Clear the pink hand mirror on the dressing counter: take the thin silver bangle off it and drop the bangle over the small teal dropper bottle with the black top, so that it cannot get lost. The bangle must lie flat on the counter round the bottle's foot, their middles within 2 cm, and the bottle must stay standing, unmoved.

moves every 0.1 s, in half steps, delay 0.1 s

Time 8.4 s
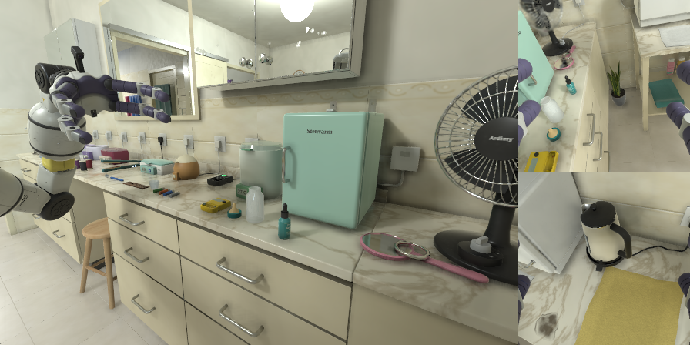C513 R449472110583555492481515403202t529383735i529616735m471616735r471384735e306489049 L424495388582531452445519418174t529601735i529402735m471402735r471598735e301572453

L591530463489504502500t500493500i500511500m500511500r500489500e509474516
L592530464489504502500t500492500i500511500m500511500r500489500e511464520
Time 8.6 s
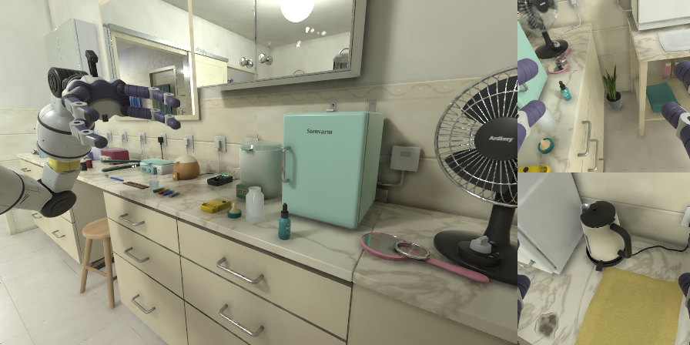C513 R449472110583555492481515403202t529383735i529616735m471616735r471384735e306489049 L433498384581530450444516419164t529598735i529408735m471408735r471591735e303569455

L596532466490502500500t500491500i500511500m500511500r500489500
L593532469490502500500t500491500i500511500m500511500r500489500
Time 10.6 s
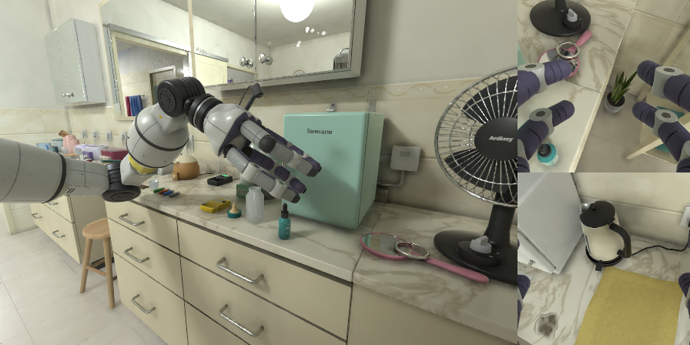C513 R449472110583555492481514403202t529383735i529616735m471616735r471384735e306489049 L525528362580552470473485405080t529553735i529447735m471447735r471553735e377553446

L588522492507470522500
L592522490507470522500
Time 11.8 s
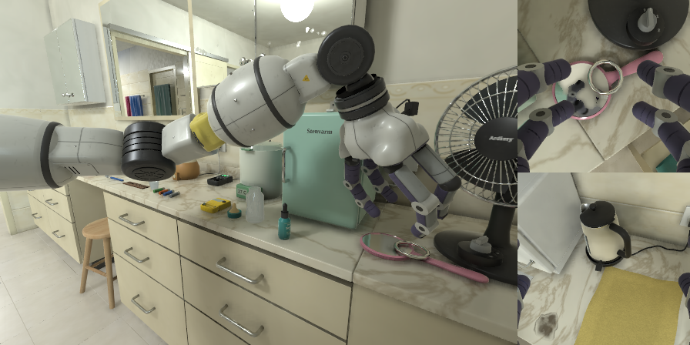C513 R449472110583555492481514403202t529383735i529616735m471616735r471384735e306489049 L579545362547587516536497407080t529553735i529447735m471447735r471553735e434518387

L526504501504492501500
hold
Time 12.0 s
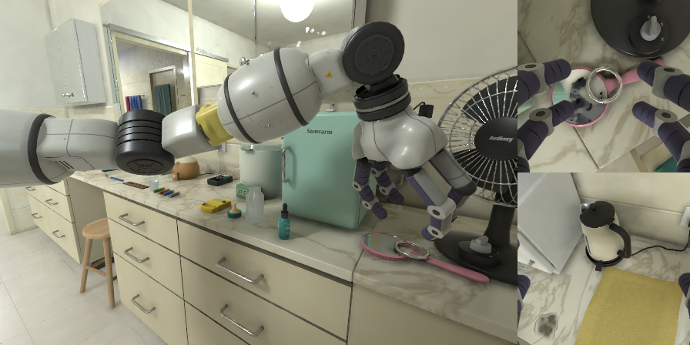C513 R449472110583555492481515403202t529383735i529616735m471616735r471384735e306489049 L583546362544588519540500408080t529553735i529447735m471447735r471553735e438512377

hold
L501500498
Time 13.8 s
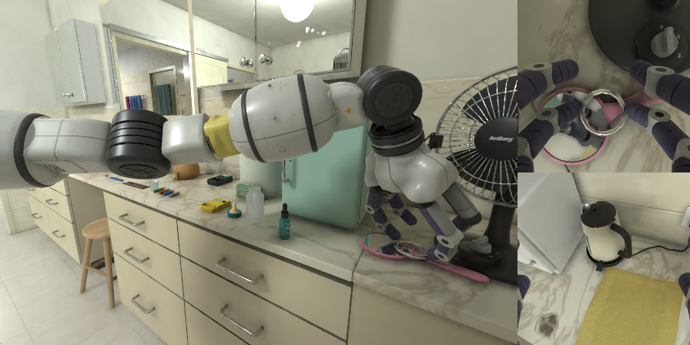C513 R449472110583555492481515403202t529383735i529616735m471616735r471384735e306490049 L592561366545587521541501409054t529539735i529460735m471458735r471540735e440512367

Lt500499499i500504498m500505498r500496498
Lm500505498r500496498
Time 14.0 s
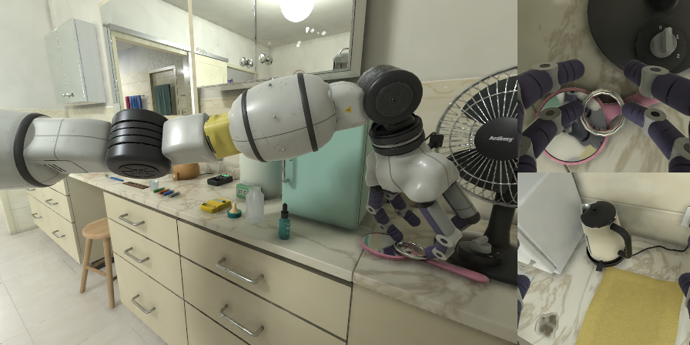C513 R449472110583555492481515403202t529383735i529616735m471616735r471384735e306490049 L592561366545587521541501409049t529538734i529463734m471460734r471538734e440511367

Lt500496499i500505499m500507499r500494499
L501498498
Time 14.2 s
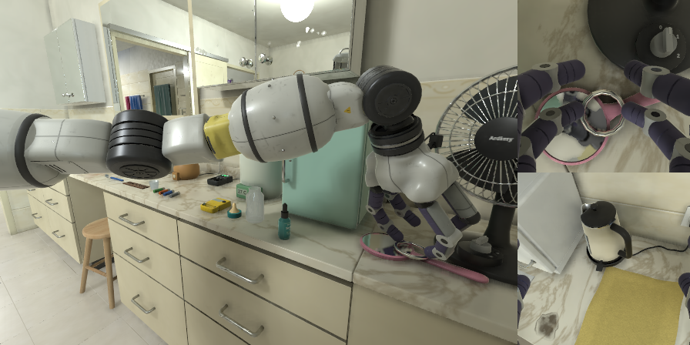C513 R449472110583555492481515403202t529383735i529616735m471616735r471384735e306490049 L592561366546587521541500409045t529536734i529466733m471462733r471536733e440512368

Lt500498500i500503500r500495500
L500500500m500505499
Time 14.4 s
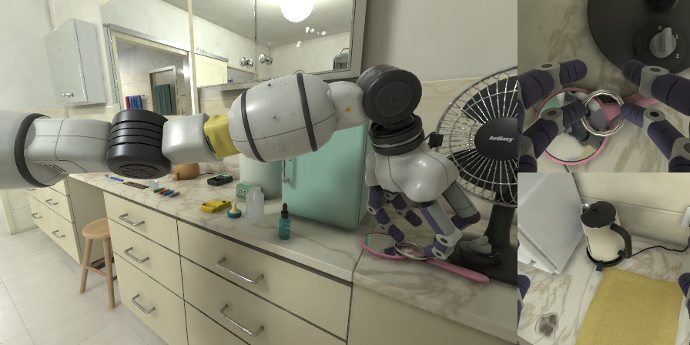C513 R449472110583555492481515403202t529383735i529616735m471616735r471384735e306490049 L593561366546587521541500409041t529534733i529468733m471463734r471536734e440512368

Lt500499500
hold
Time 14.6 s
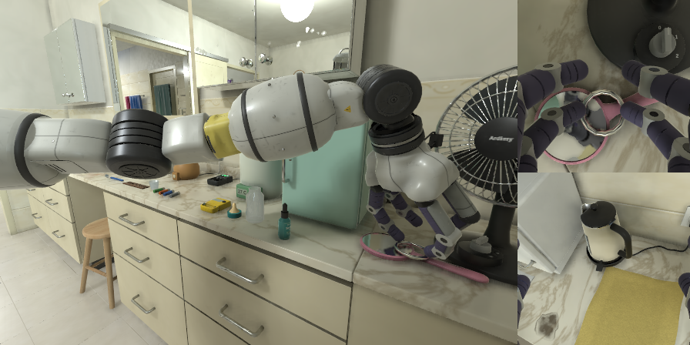C513 R449472110583555492481515403202t529383735i529616735m471616735r471384735e306490049 L592561366546587521541500409039t529534733i529469733m471464734r471536734e440512368

hold
L500498500
hold
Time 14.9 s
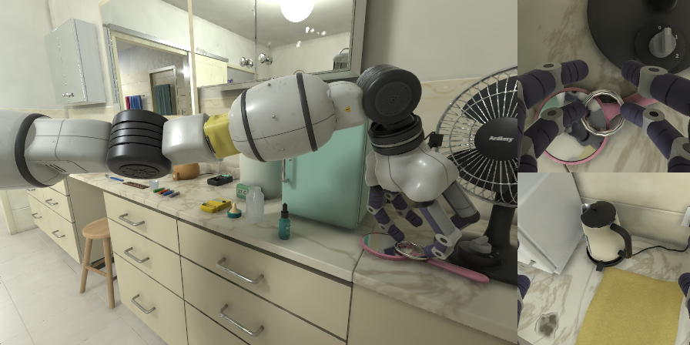C513 R449472110583555492481515403202t529383735i529616735m471616735r471384735e306490049 L592561366546587521541500409039t529533733i529469733m471464734r471536734e440512368

L500496500
L500492500
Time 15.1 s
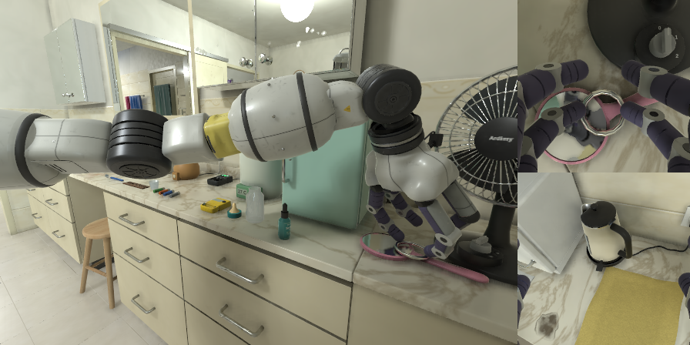C513 R449472110583555492481515403202t529383735i529616735m471616735r471384735e306490049 L592560366546587521541500409039t529533733i529469733m471464734r471536734e440512368

L498482499
L497474498
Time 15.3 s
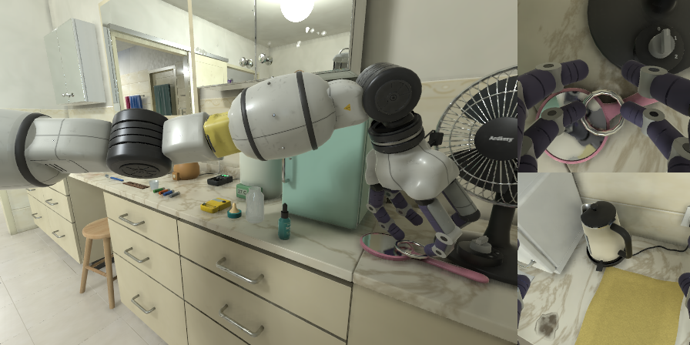C513 R449472110583555492481515403202t529383735i529616735m471616735r471384735e306490049 L592559366546586521541500409039t529533733i529469733m471464734r471536734e440511368

L492464497
L492460497
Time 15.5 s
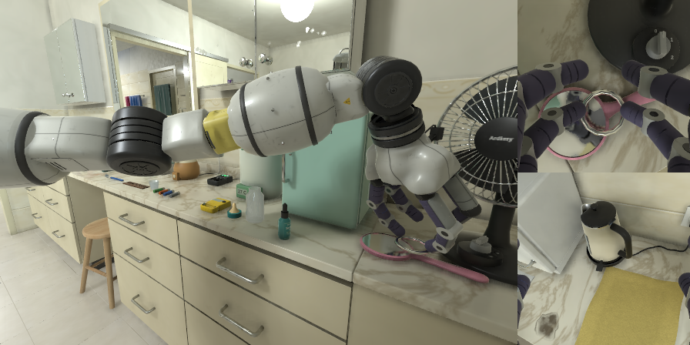C513 R449472110583555492481515403202t529383735i529616735m471616735r471384735e306490049 L592556365546586521541500409039t529533733i529469733m471464734r471536734e440510368

L494462498
L495470497
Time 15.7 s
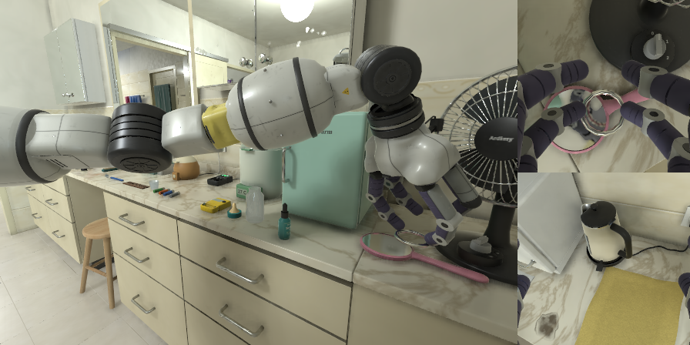C513 R449472110583555493481515403202t529383735i529616735m471616735r471384735e306490049 L591552365546586521541500409039t529533733i529469733m471464734r471536734e440509369

L497486498
hold
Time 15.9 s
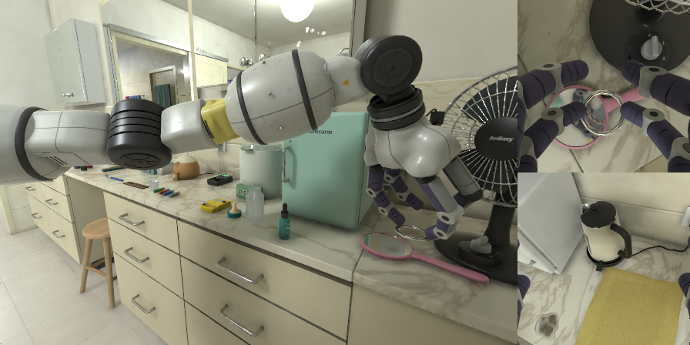C513 R449472110583555492481515403202t529383735i529616735m471616735r471384735e306490049 L591549365546586521541500409039t529533733i529469733m471464734r471536734e440507369

L499500502
hold
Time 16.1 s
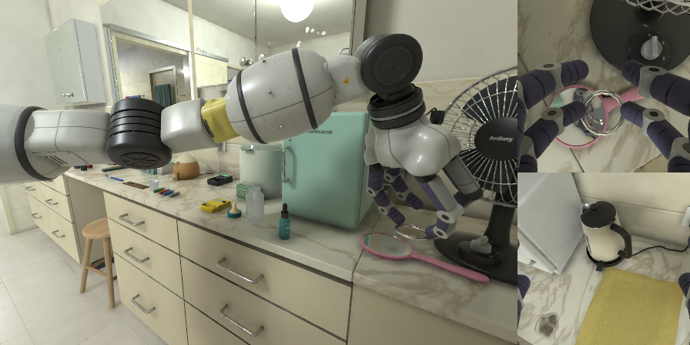C513 R449472110583555492481515403202t529383735i529616735m471616735r471384735e306490049 L591549365546587521541500409039t529533733i529469733m471464734r471536734e440506369

hold
hold
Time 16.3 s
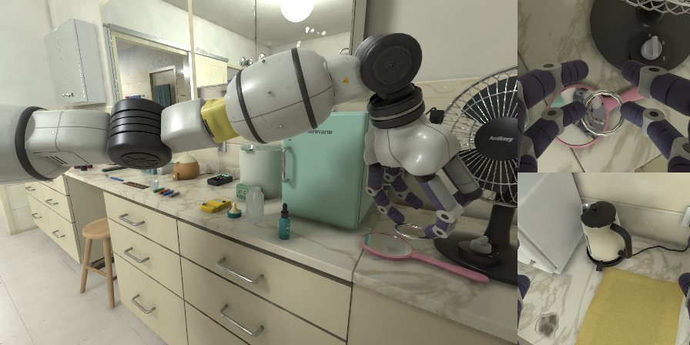C513 R449472110583555492481515403202t529383735i529616735m471616735r471384735e306490049 L590549365546587521541500409039t529533733i529469733m471464734r471536734e440506369

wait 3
L485496490500506500500e492526526
L465492481500514500500
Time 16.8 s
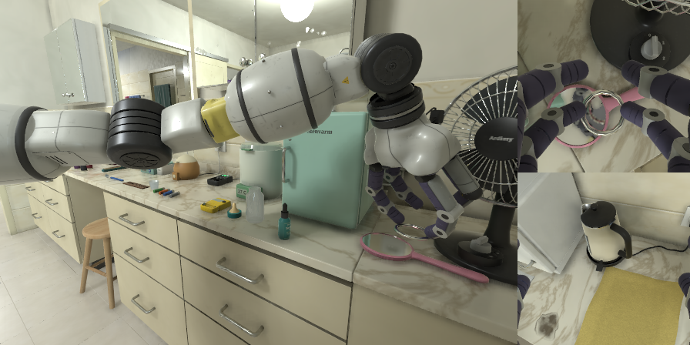C513 R449472110583555492481515403202t529383735i529616735m471616735r471384735e306490049 L590549365546586520541500409039t529533733i529469733m471464734r471536734e440506369

L439488480499522502500
L422482483498526506500
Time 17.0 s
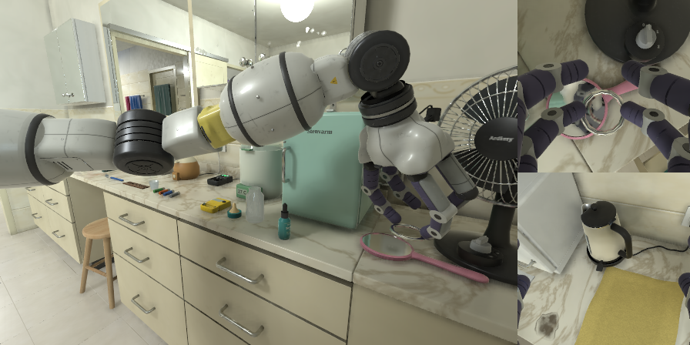C513 R449472110583555493482515403202t529383735i529616735m471616735r471384735e305490049 L585547362548586518535500406039t529533733i529469733m471464734r471536734e438511375

L406480492497530508500
L400480505497532508500e459538593
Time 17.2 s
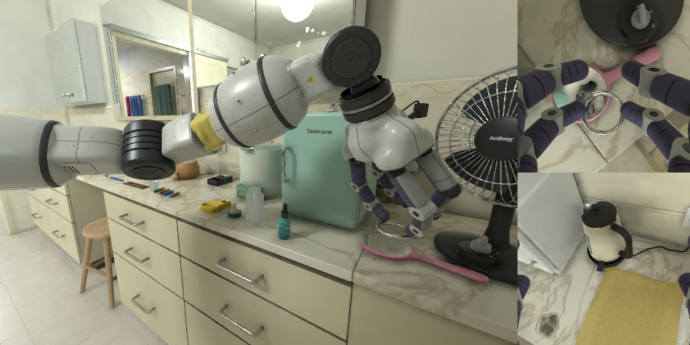C513 R449472110583555493482515403202t529383735i529616735m471616735r471384735e306490049 L576545360549586514525501403039t529533733i529469733m471464734r471536734e435517386

L398482522496530509500e454534589
L400482533496528509500e454526582
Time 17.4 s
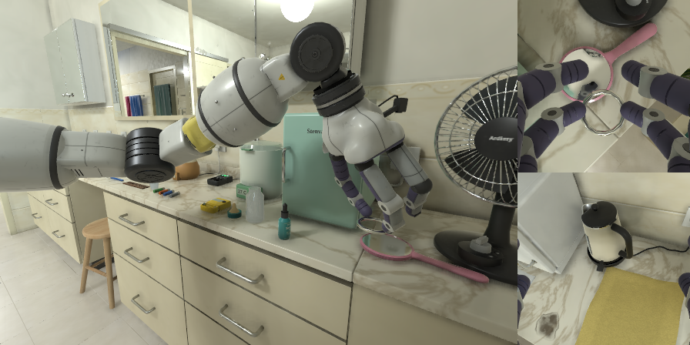C513 R449472110583555493482515403202t529383735i529616735m471616735r471384735e305490049 L566543361550586509514502401039t529533733i529469733m471464734r471536734e430522397

L404482541496526509500
L405482547498524511500
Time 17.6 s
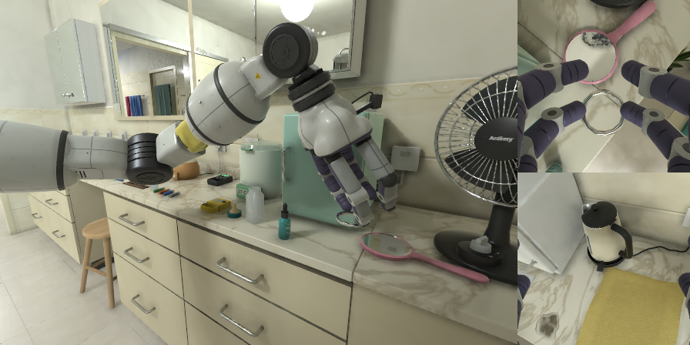C513 R449472110583555493482515403202t529383735i529616735m471616735r471384735e305490049 L555541364549587504504502400039t529533733i529469733m471464734r471536734e424526407

L408484554498522511500
L412484554496520509500
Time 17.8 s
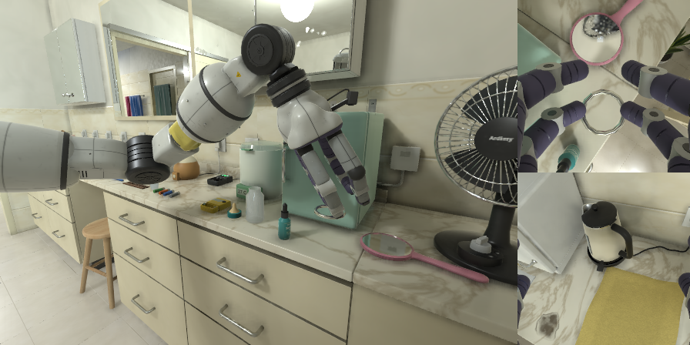C513 R449472110583555493482515403202t529383735i529616735m471616735r471384735e305490049 L545539369548588500496502400039t529533733i529469733m471464734r471536734e418528416

L417486555496518509500
L425488553499516509500
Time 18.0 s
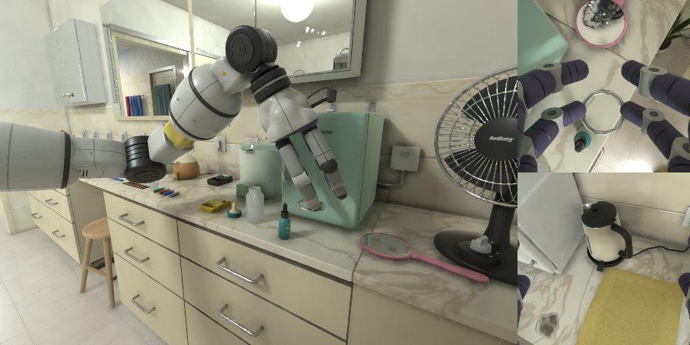C513 R449472110583555493482515403202t529383735i529616735m471616735r471384735e305490049 L536538375547588496489501401039t529533733i529469733m471464734r471536734e412529424

L445490542500512507500e466502535
L460494531498508506500
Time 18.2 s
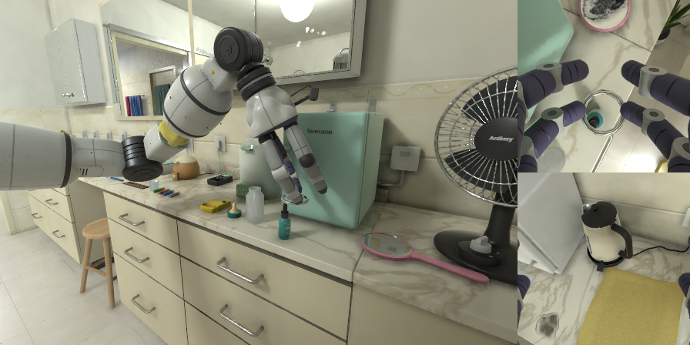C513 R449472110583555493482515403202t529383735i529616735m471616735r471384735e305490049 L528536380546589493483501401039t529533733i529469733m471464734r471536734e406529431

L479498517498506506500
hold
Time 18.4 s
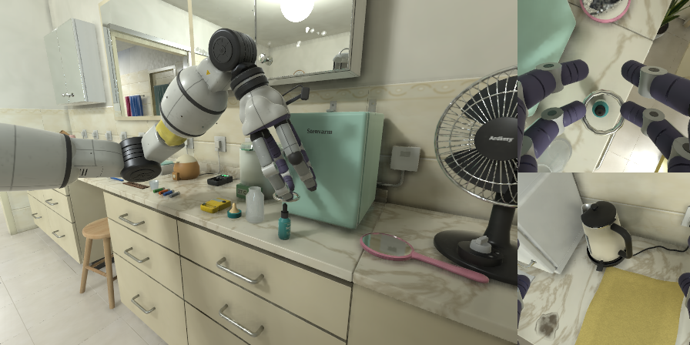C513 R449472110583555493482515403202t529383735i529616735m471616735r471384735e306490049 L524536383545589492481500402039t529533733i529469733m471464734r471536734e403530434

hold
hold
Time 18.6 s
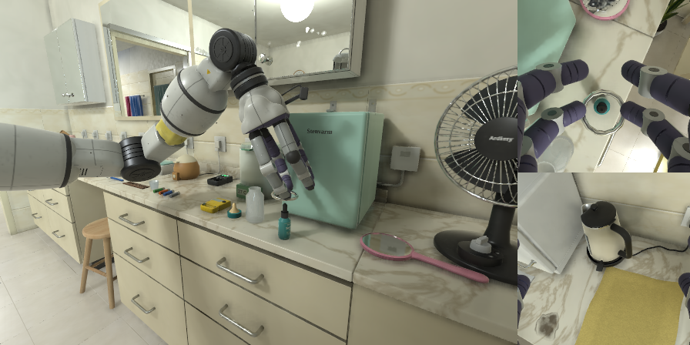C513 R449472110583555492481515403202t529383735i529616735m471616735r471384735e306490049 L524536383544589491480500402039t529533733i529469733m471464734r471536734e402530434

hold
L500516500502498501500
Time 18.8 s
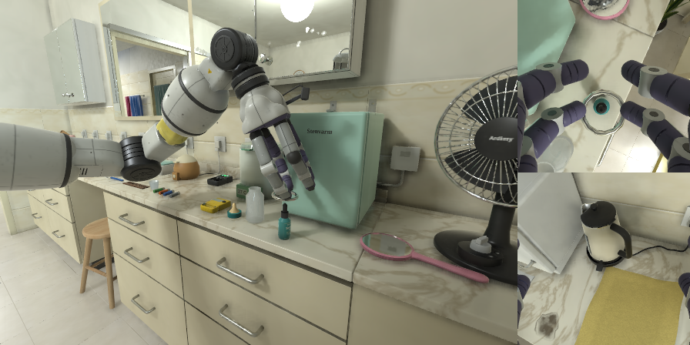C513 R449472110583555492481515403202t529383735i529616735m471616735r471384735e306490049 L524536383543590491480500402039t529533733i529469733m471464734r471536734e403530434

L502536501
L501554503501500503500
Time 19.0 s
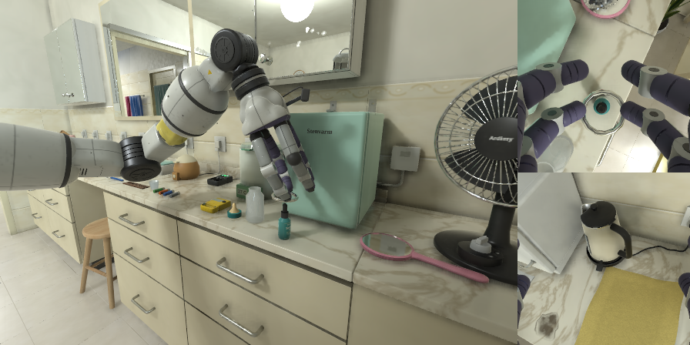C513 R449472110583555492481515403202t529383735i529616735m471616735r471384735e306490049 L524538383543590492481500402039t529533733i529469733m471464734r471536734e403530434

L501562503
L500570500
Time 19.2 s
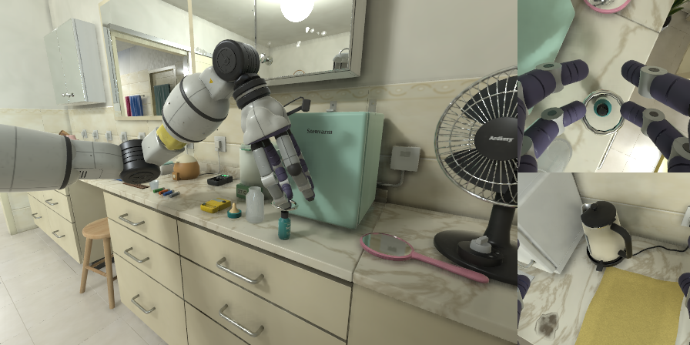C513 R449472110583555493481515403202t529383735i529616735m471616735r471384735e306490049 L524544383542590492480500402039t529533733i529469733m471464734r471536734e402532434

L500570500
L499566502e481540504
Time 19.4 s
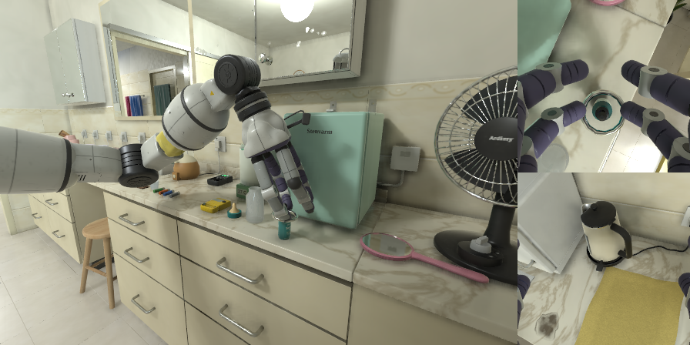C513 R449472110583555493481515403202t529383735i529616735m471616735r471384735e306490049 L525551383542590492480500402039t529533733i529469733m471464734r471536734e400536435

L499558502
L497546501
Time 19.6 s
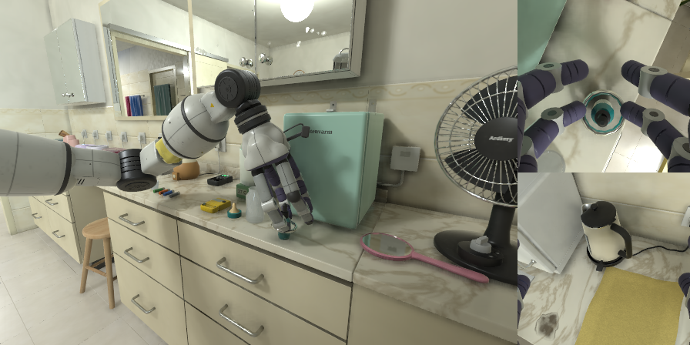C513 R449472110583555493481515403202t529383735i529616735m471616735r471384735e306490049 L524558383542590492480500402039t529533733i529469733m471464734r471536734e398540435

L497534501
L500514500
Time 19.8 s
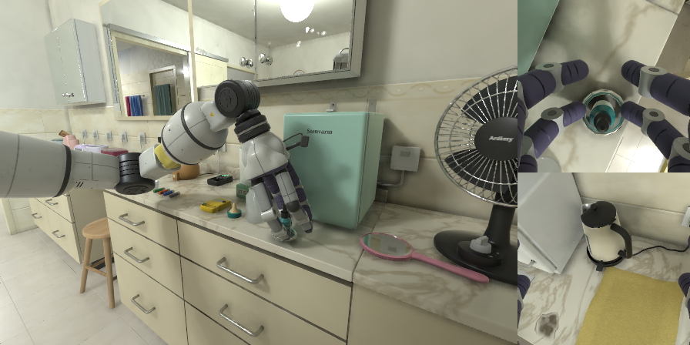C513 R449472110583555493481515403202t529383735i529616735m471616735r471384735e306490049 L524563383542590492480500402039t529533733i529469733m471464734r471536734e396543436

hold
L500500500
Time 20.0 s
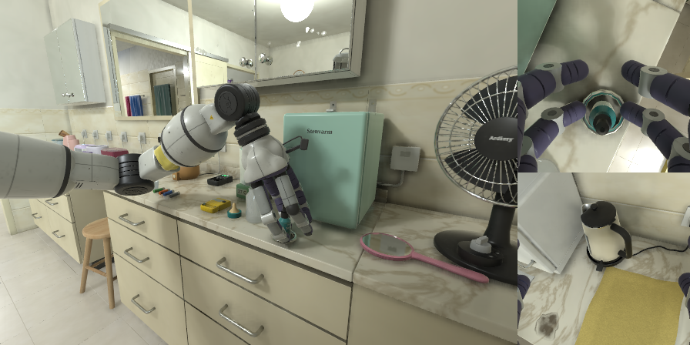C513 R449472110583555493481515403202t529383735i529616735m471616735r471384735e306490049 L524564383542590492480500402039t529533733i529469733m471464734r471536734e395544436

hold
hold
L500498500t500503501i500496501m500501500r500499499
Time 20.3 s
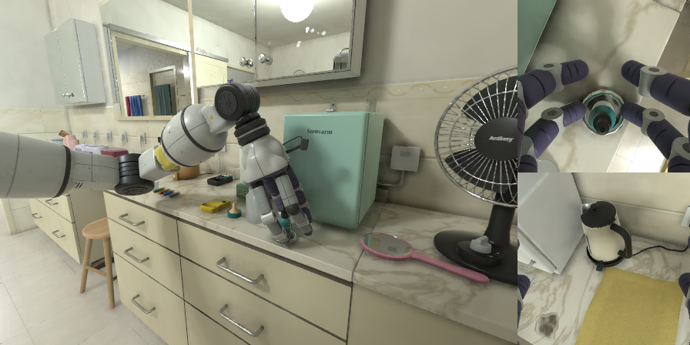C513 R449472110583555492481515403202t529383735i529616735m471616735r471384735e306490049 L524564383542590492480500402039t529533733i529469733m471464734r471536734e395544436

L500494500t500509501i500489502m500494501r500506500
L500490500t500513501i500485501m500490501r500511500
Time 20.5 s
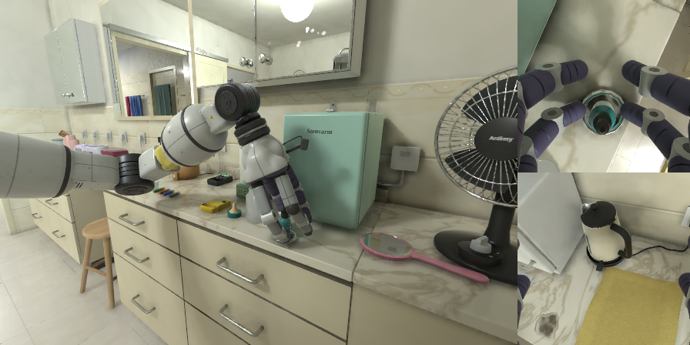C513 R449472110583555492481515403202t529383735i529616735m471616735r471384735e306490049 L524564383542590492480500402042t529535734i529467733m471463734r471536734e395543436

L500486500i500488501
L500486500m500494500
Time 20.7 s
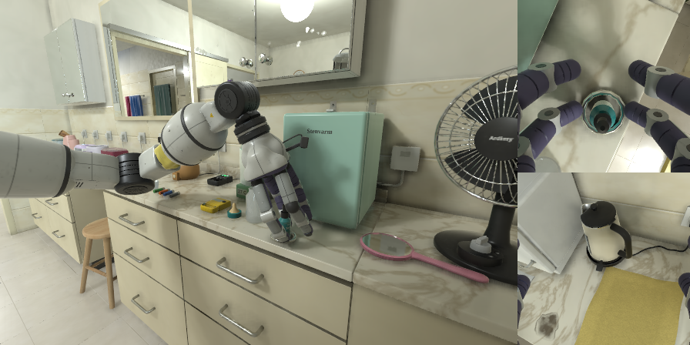C513 R449472110583555492481515403202t529383735i529616735m471616735r471384735e306490049 L524562383542590492480500402062t529544734i529457734m471457734r471543734e396543436

L500484500i500498500
L501482498
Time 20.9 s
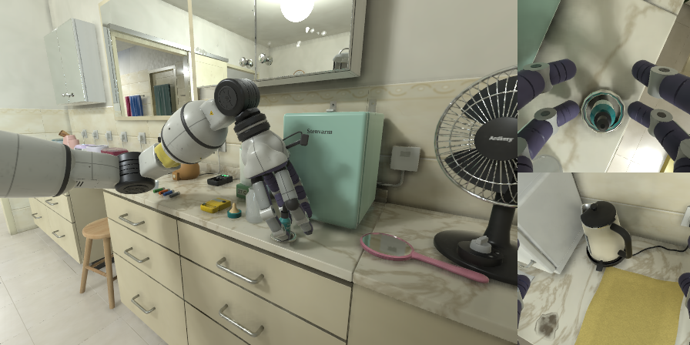C513 R449472110583555492481515403202t529383735i529616735m471616735r471384735e306490049 L524561383542590492480500402067t529546734i529454735m471454735r471546734e396542436

L500476500
L497468501
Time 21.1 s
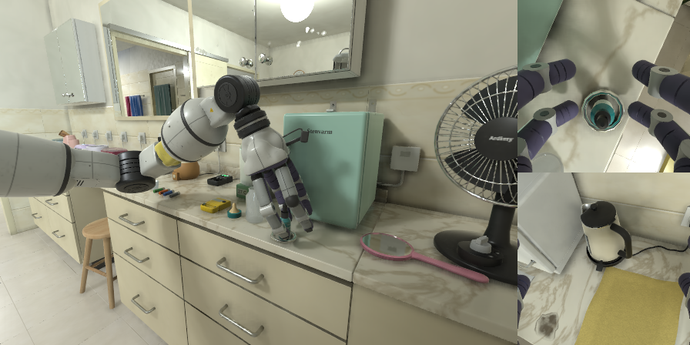C513 R449472110583555492481515403202t529383735i529616735m471616735r471384735e306490049 L524559383542590492480500402068t529547734i529453734m471453734r471546734e397541436

L492458502
L484440499
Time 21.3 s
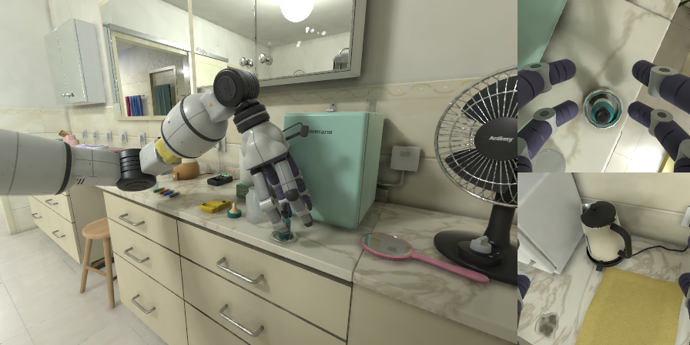C513 R449472110583555492481515403202t529383735i529616735m471616735r471384735e306490049 L524555383542590492480500402068t529547734i529453734m471453734r471546734e397540436

L477424499e513468499
L466414496e505448511
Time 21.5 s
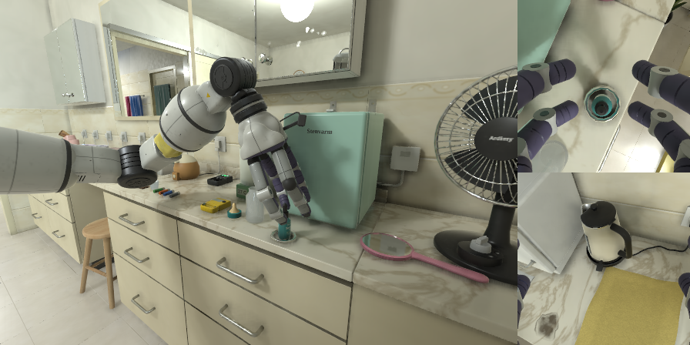C513 R449472110583555492481515403202t529383735i529616735m471616735r471384735e306490049 L522548383542590492480500402068t529547734i529453734m471453734r471546734e398537436

L461412493e491416528
L458414494e483408532
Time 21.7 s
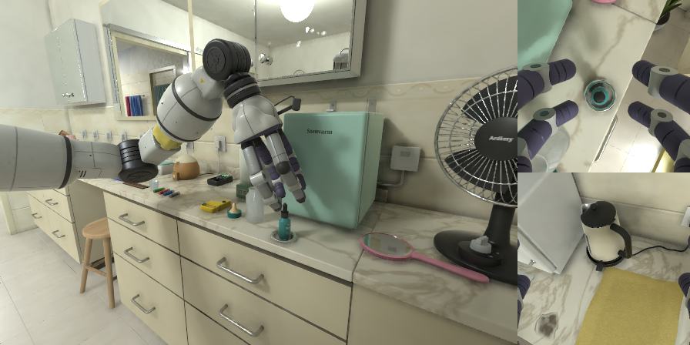C513 R449472110583555492481515403202t529383735i529616735m471616735r471384735e306490049 L518539383543590492481500402068t529547734i529453734m471453734r471546734e398532437

L461424493e483422525
L468442493e485438519
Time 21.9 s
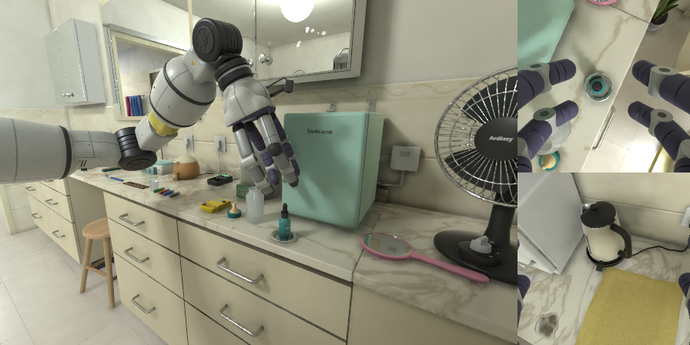C513 R449472110583555492481515403202t529383735i529616735m471616735r471384735e306490049 L514530382543590493481501402068t529547734i529453734m471453734r471546734e396522441

L478458497e489456512
L488478499
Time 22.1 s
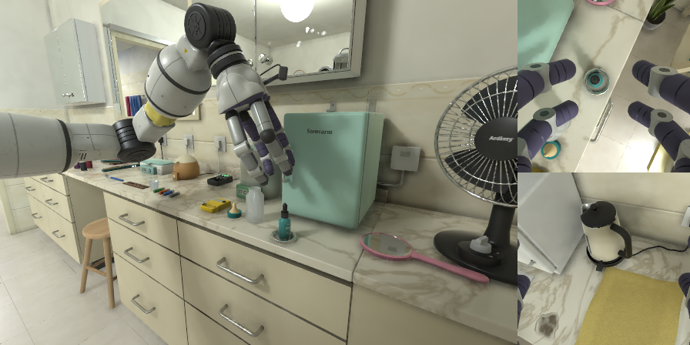C513 R449472110583555492481515403202t529383735i529616735m471616735r471384735e306490049 L511524381543590493481501402068t529547734i529453734m471453734r471546734e395516443

hold
hold
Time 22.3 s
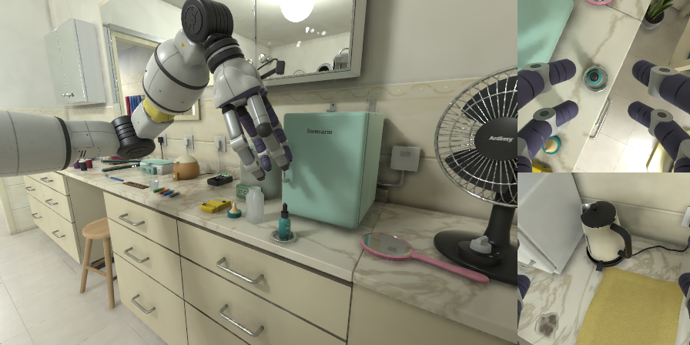C513 R449472110583555492481515403202t529383735i529616735m471616735r471384735e306490049 L510522381542590492481501402068t529547734i529453734m471453734r471546734e394513444

L500500500
hold
